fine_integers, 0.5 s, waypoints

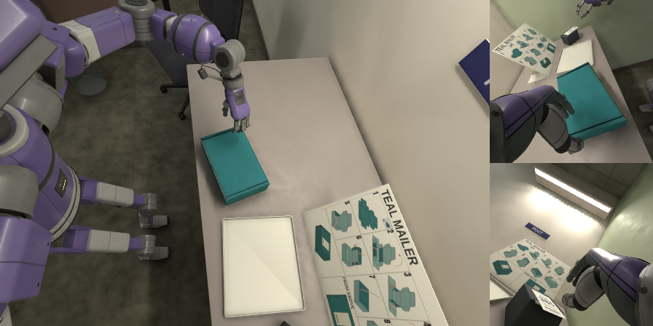R 463 -508 137, 84 22 -50, 48 14 87, 23, tips 15 28 124, 21 66 125, 4 66 125, -12 67 122. L 469 235 139, -15 13 -98, -46 87 19, 49, tips 15 -15 124, 21 -79 125, 4 -79 126, -12 -79 122. Base. Camera 416 -223 810, 12 41 -91, 99 -9 9
46281,-50780,13746,13905,18206,10435,2341,1468,2768,12433,2081,6627,12550,404,6591,12540,-1246,6719,12174,46904,23536,13937,7340,-29231,-2495,4860,1502,-1511,12424,2119,-7884,12537,378,-7859,12558,-1226,-7931,12164,0,0,0

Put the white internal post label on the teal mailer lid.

48078,-50182,8446,13997,18084,10492,2382,1474,2745,12436,2076,6668,12496,405,6606,12547,-1249,6738,12178,46935,23522,13908,7338,-29226,-2498,4874,1523,-1499,12461,2114,-7838,12583,381,-7876,12562,-1229,-7913,12162,5,0,1
